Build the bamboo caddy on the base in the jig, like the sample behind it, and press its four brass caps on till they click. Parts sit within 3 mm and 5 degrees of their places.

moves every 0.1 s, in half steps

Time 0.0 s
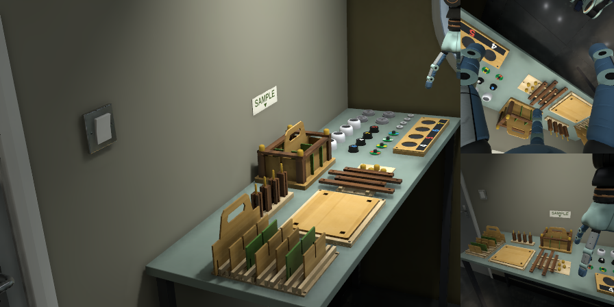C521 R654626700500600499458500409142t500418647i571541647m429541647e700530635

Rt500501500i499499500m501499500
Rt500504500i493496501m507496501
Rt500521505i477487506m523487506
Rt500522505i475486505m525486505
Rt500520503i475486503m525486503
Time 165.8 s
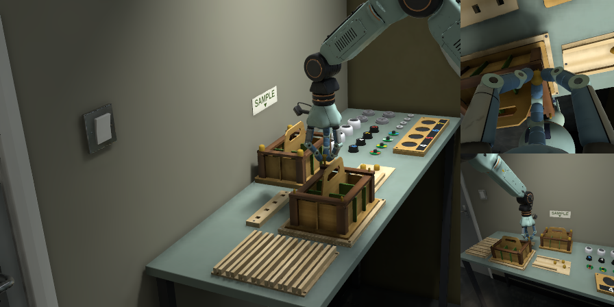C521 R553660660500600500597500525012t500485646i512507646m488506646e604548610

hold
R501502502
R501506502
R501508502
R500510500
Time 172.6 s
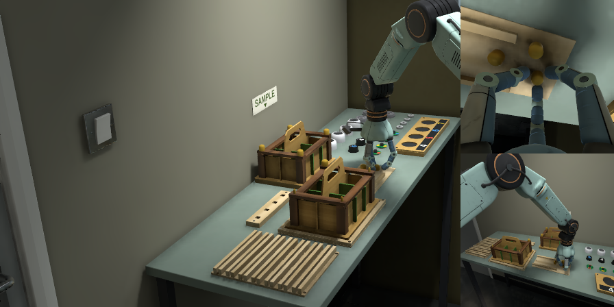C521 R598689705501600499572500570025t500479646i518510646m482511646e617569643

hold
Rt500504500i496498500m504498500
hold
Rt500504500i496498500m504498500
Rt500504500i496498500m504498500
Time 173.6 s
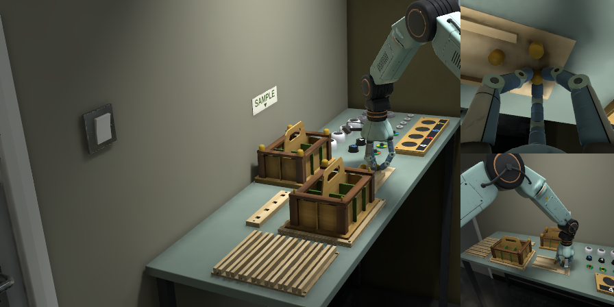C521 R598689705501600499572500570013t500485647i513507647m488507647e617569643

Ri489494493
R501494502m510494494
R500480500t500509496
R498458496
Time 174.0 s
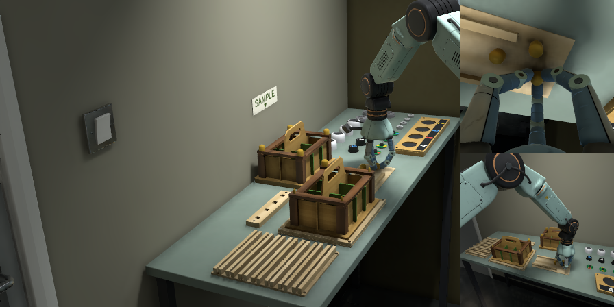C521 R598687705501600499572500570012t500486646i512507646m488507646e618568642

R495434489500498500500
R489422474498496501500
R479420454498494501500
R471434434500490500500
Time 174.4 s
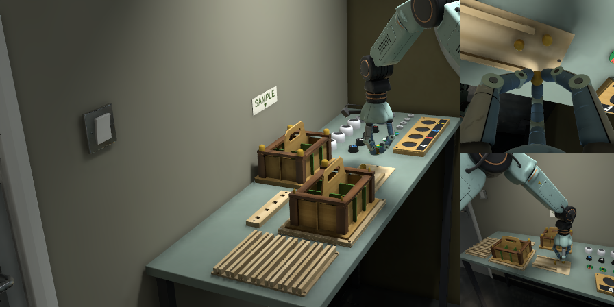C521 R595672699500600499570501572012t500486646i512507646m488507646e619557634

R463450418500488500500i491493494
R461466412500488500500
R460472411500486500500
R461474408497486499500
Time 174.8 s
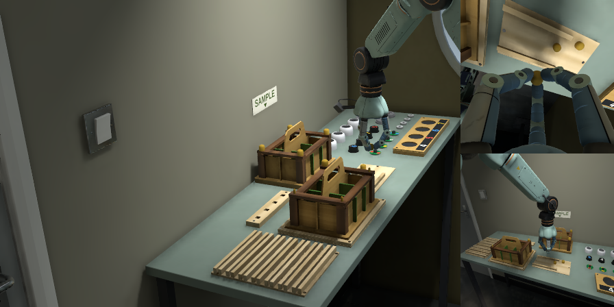C521 R587663680500600500562500578012t500486646i512507645m488507646e617546619

R462474410497486499500
R461474408498486501500
R461476408498488501500
R458474407498488501500
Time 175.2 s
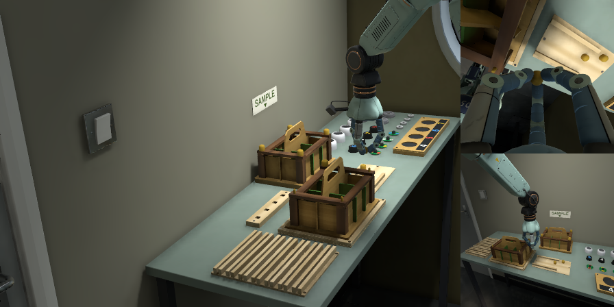C521 R579657660500600500554500584012t500486646i512507645m488507646e618538606

R459474409498486501500
R461474408497486499500
R460474406499486498500
R459476409498486501500
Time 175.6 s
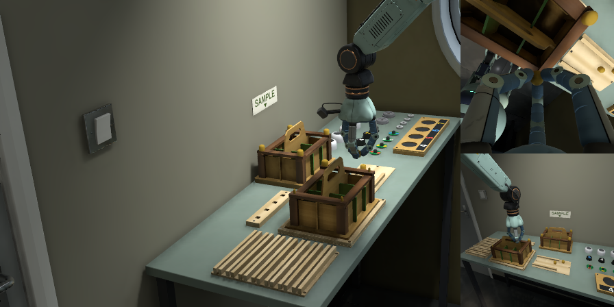C521 R570651639501600500545499589012t500486646i512507645m488507646e620534594

R461476408498486501500
R461474408498488501500
R459474409498488501500
R459488409498486501500i491493495m509493494
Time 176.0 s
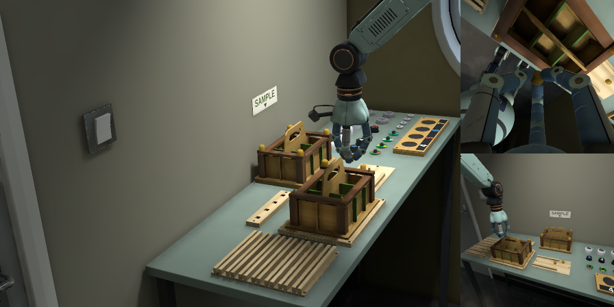C521 R562646619501600500536500593012t500486646i512507645m488507646e623531586

R460508411498486501500
R467534425498490501500
R479562453497494499500
R488568475498496501500
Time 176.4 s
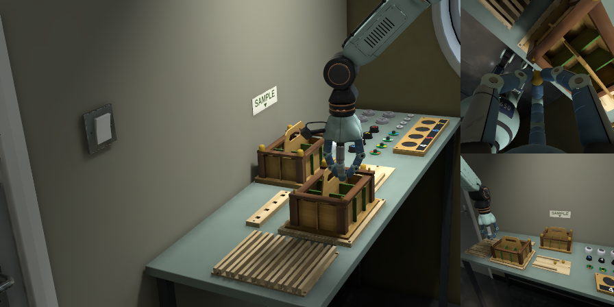C521 R555653603501600500528500596012t500485646i513507646m488507645e617532584

R496550491
R502526499
hold
R498502501
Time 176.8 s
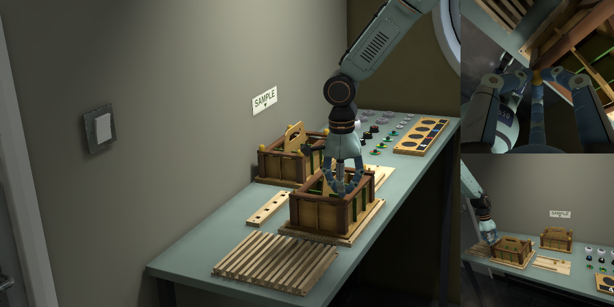C521 R555660602500600500527500596012t500485646i513507646m488507645e613534585

hold
hold
hold
R501502502
R501506502
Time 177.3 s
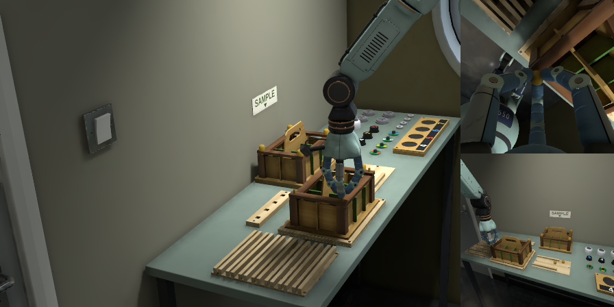C521 R555660602500600500527500596012t500485646i513507646m488507645e612535585

R500510500
R500510500t500510495m508492495
R500510500
R500512500
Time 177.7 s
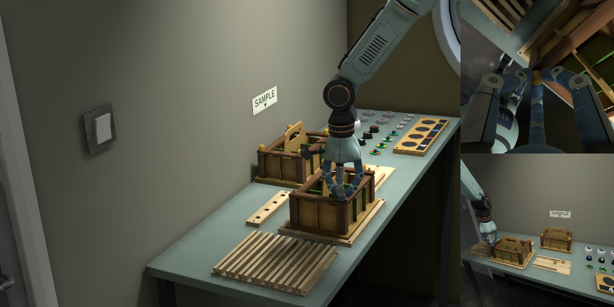C521 R555663602500600500527500596012t500485646i512507646m488506646e611535585

R500510500
hold
hold
hold
Rt500505498i495497498m505496498
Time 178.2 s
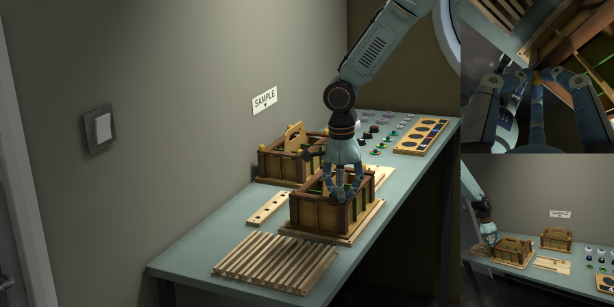C521 R555664602500600500527500596012t500485646i512507646m488506646e610536586

Rt500501500i499500500m501500500
Rt500498500i502501500m498501500
Rt500496500i504502500m497502500
Rm497501499
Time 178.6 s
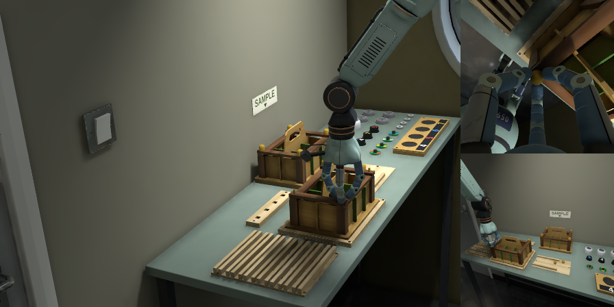C521 R555663602500600500527500596019t500482646i515509646m486508646e610536586

Rm497501500
Rt500498500i502501500m498501500
Rm498502500
hold
Rt500499500m499501500
Ri501501501m499501501
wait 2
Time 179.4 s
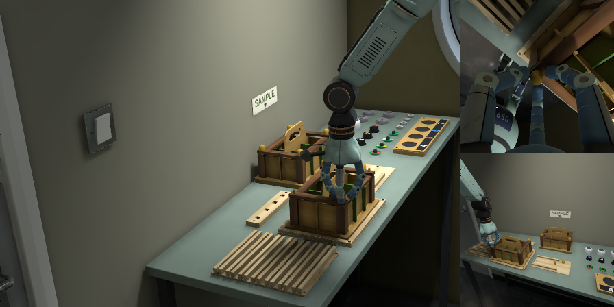C521 R555663602500600500527500596026t500479646i518511647m482511647e610536586

R500486500t500504500i496497500m504497500
R499474498i495497500
R499474498t500504500i495497500m505497500
R500482500t500504500i495497500m505498500
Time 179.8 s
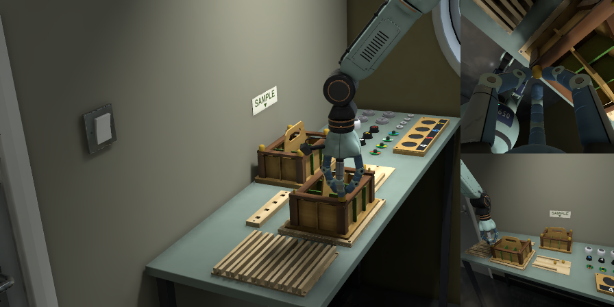C521 R555659602500600500527500596016t500483646i514508647m486508647e613534585

R500490500t500504501i495497500m505498500
R500496500t500504501i495497500m505497500
R500500500t500505500i495497500m505497500
R500504500t500506499i494497499m505497499
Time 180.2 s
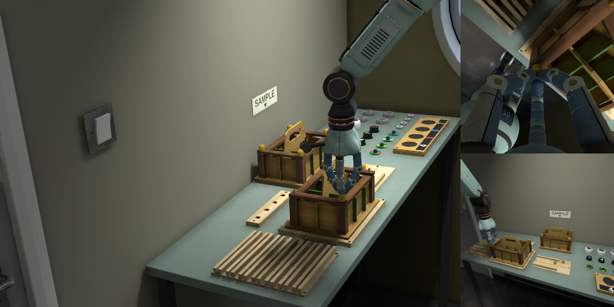C521 R555658602500600500527500596004t500489647i508504647m492505647e614534584

R500508500t500506499i495497499m505497499
R500510500t500505500
R500514500t500502499i496498498
R500518500t500504498i493496497m506496497
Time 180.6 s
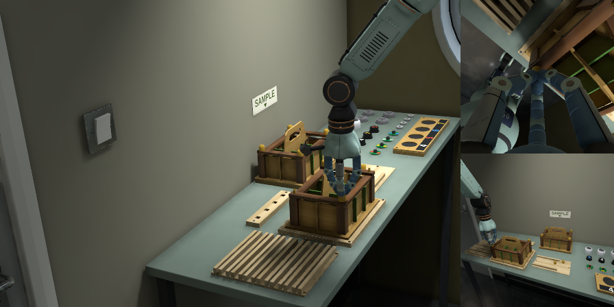C521 R555660602500600500527500596000t500492647i507503647m493504647e613535585

R500520500t500507496i490494495m509495495
R500522500499500498500i490495495
R499522498
hold
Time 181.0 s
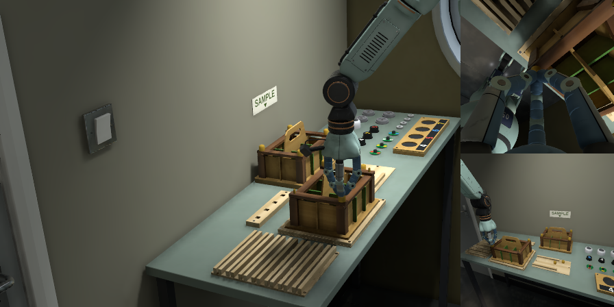C521 R555660602500600500527500596000t500492647i506503647m493503647e612535585

hold
R501508497t500506497
R502492499t500502498i496498497m505499497
R501458502t500493500i505504499m496504499
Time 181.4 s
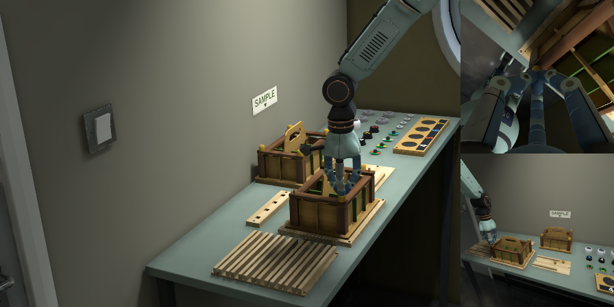C521 R555659602501600499527500596000t500491646i506503647m493503646e613535585

R504426512500498500500t500488500i511507499m489507500
R513422536500492500500t500489500i511507500
R520436562500486500500t500493500m492504501
R525470581500482500500
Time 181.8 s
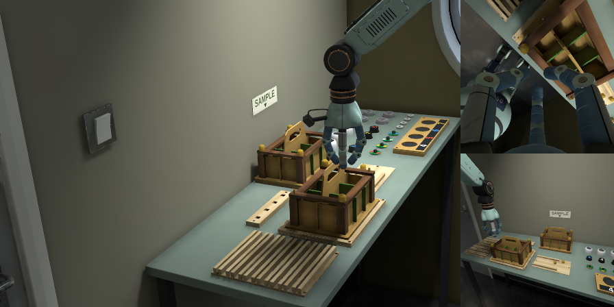C521 R558644612500600499520501598024t500480646i517510646m483510647e622531583

R529500593500480500500
R531518598501480497500
R531524598502480499500
R533526598502480499500
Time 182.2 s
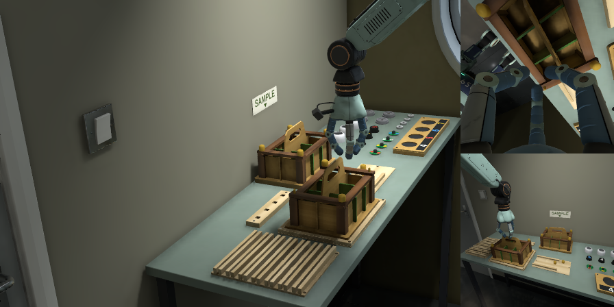C521 R564647633500600499505501600026t500479647i518510647m482510647e620532590

R533524598502480499500
R532524596502478499500
R530524597503478501500
R530524597503480501500
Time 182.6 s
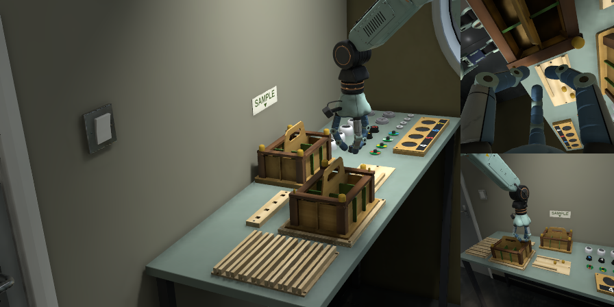C521 R571653654500600499488501599026t500479646i518510647m482510647e617537601

R532524596502480499500
R532524596502480499500
R531524594502480499500
R531524594500480500500
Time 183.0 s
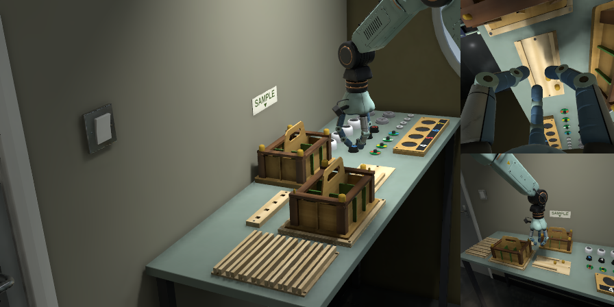C521 R578658676500600499473501596026t500479646i518510647m482510647e615544614

R530524597500478500500
R532526596503478501500
R530528592503480501500
R528542587502482499500
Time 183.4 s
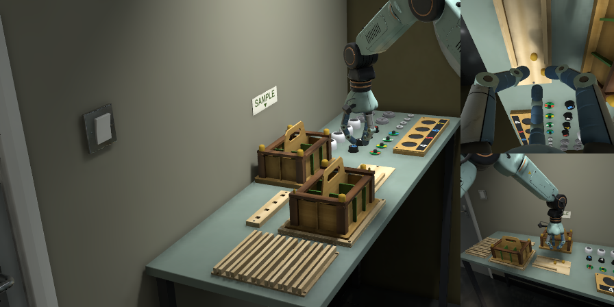C521 R584664697500600498458501591026t500479646i518510647m482510647e615554628

R525560577502484499500
R518572554502488499500
R511576530503494501500
R504560513503498501500
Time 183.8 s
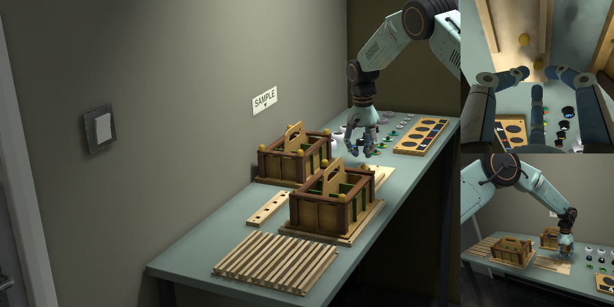C521 R588679707500600499452501588026t500479646i518510647m482510647e614567640

R500538504
R498518501
hold
hold
R502506499
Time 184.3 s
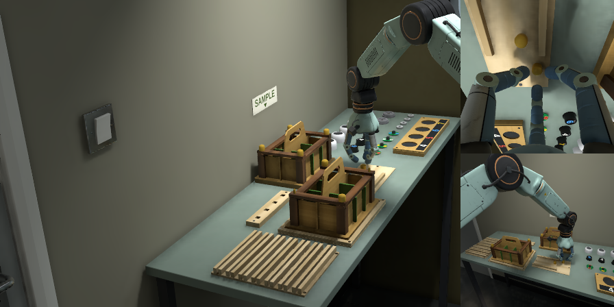C521 R588683707500600499452501587026t500479646i518510647m482510647e614570642

R502514499
R500522500
R500524500
R500522500
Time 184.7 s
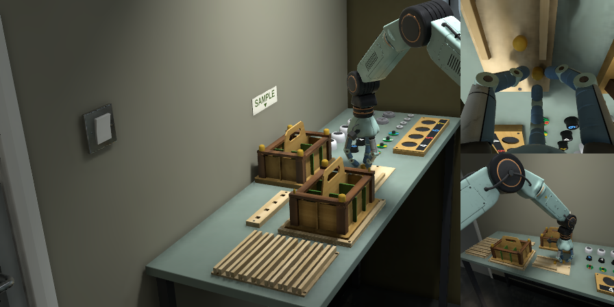C521 R588687707500600499452501587026t500479646i518510647m482510647e613572643

R500516500
hold
R500502500
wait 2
Rt500505500i496497500m505498500
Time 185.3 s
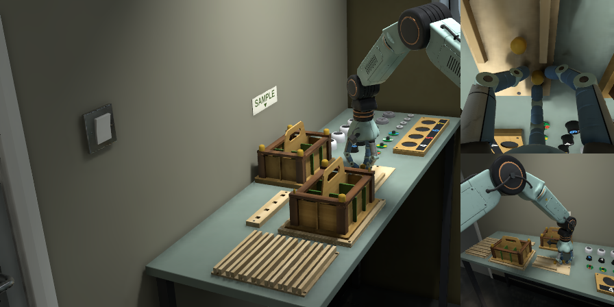C521 R588689707500600499452501587025t500479647i518510647m482510647e613573643

hold
Rt500505500i496497500m505497500
Rt500505500i495498500m505497500
Rt500505500i495498500m505497500
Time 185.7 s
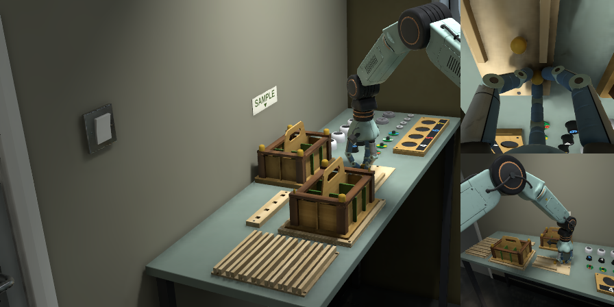C521 R588689707500600500452500587015t500485647i514508647m487508647e613573643

Rt500502499i497498498m503498498
Rt500505497i493495495m508496495
Rt500508495i489493493m512493492
R500494500t500510495i488493493m513493493
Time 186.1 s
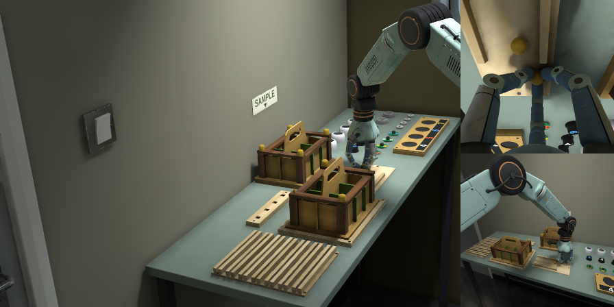C521 R588689707500600499452501587012t500486646i513507646m488507646e613573643

R500482500m511493493
R499470489500496500500m511493494
R496460469500492500500
R490456445500488500500
